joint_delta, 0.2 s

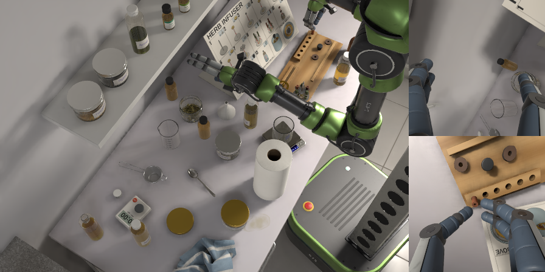R joints -6 16 69 -35 -90 -86, 547 -224 85, -5 8 -100, -4 100 8, 12, tips 0 -15 145, 12 14 147, -12 14 147. L joints 22 -10 122 21 -84 3, 550 334 305, 92 14 -36, -27 -43 -86, 126, tips 0 75 145, 12 -74 147, -12 -74 147. Torso joints 751. Base. Camera -200 951 1588, 39 -30 -87, -68 -74 -5

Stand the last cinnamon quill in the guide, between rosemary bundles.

R501502496497504504499t500500500i500499500m500500500 B500500500
